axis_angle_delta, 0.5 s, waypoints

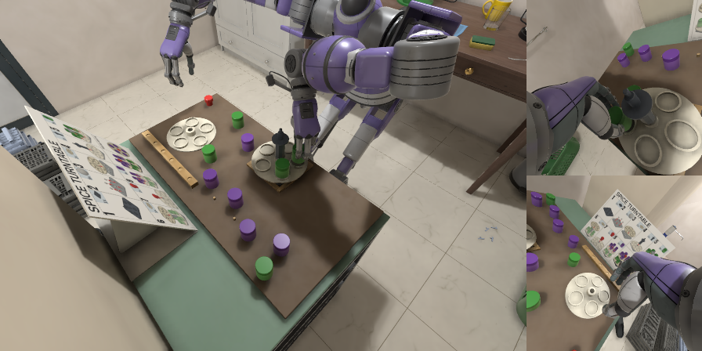R 522 -287 203, 0 0 -100, 93 36 0, 50, tips 15 14 124, 24 79 125, 7 79 126, -10 41 66. L 424 105 104, 0 0 -100, -58 -82 0, 34, tips 15 -22 124, 24 -71 125, 7 -72 125, -10 -43 56. Base. Camera 845 431 652, -41 -47 -79, -73 68 -3

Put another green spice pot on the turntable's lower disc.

right position: 0.0 0.0 0.0; gripper: 5.0; thumb: 0.0 0.0 0.0; index: 0.0 0.0 0.0; middle: 0.0 0.0 0.0; ring: 0.0 0.0 0.0
left position: 0.1 0.0 -1.4; gripper: 1.9; thumb: 0.1 -1.1 -0.2; index: -0.1 0.6 -0.1; middle: 0.0 0.6 -0.2; ring: 0.0 0.0 0.0
base: 0.0 0.0 0.0
